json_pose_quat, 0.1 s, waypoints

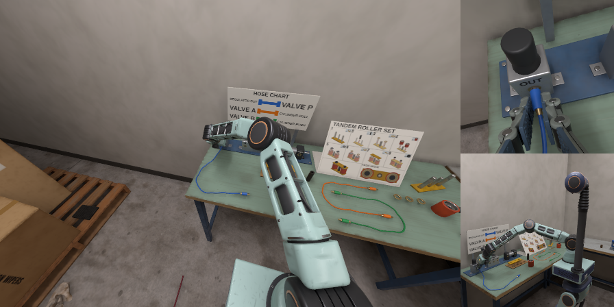R 708 389 67, 64 2 -77, 2 -100 0, 14. Base. Head 14 45. Camera -6 155 717, 69 17 -70, 25 -97 0
{"arm": {"position": [0.708, 0.389, 0.067], "rotation": [0.005, -0.940, -0.011, -0.340], "gripper": 0.014}, "base": [0.000, 0.000, 0.000], "head": [0.248, 0.780]}

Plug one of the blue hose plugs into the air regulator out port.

{"arm": {"position": [0.734, 0.382, 0.072], "rotation": [0.003, -0.933, -0.007, -0.360], "gripper": 0.000}, "base": [0.000, 0.000, -0.001], "head": [0.246, 0.781]}
